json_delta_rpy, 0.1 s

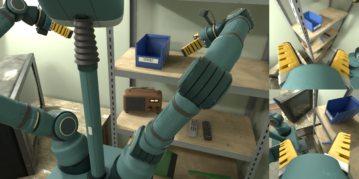R 331 -260 615, 30 76 -57, 95 -26 16, 87. L 269 224 658, 70 -57 -44, -69 -69 -21, 87. Camera -513 -302 875, 84 26 -49, 30 -95 1

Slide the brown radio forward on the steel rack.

{"right": {"position": {"x": 7.1, "y": 4.8, "z": -12.4}, "rotation": {"roll": -1.9, "pitch": -0.3, "yaw": 2.1}}}
